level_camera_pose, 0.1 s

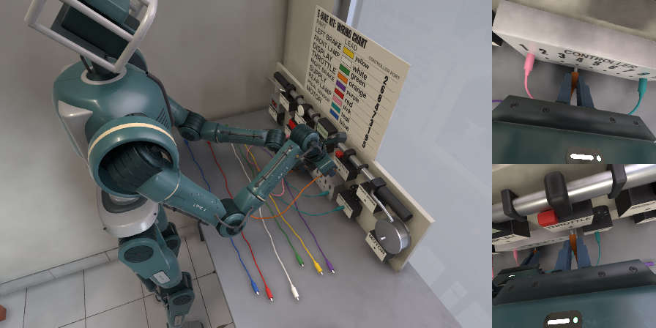R 265 732 717, 52 83 21, 36 0 -93, 11. L 208 868 871, 53 82 22, 36 1 -93, 11. Base. Camera 908, 0 70 71, 100 0 0
R566683429552583521536500407011 L552717468553582522536501407011 B500500500

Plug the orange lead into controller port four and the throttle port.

R567683430552583521537501407000 L553717468553582521536501407000
